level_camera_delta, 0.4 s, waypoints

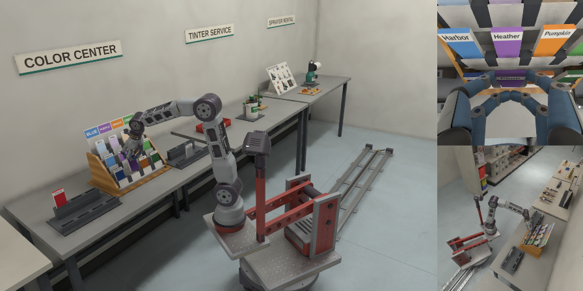R -511 736 1547, -36 89 30, 63 -1 78, 43, tips 19 -28 146, 18 30 146, -18 5 139, -18 -5 139. Base. Camera 903, -2 41 91, 100 6 0

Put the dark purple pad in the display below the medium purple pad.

R487510506501499502486t500535485i500451475m500479487r500521487 B500500501
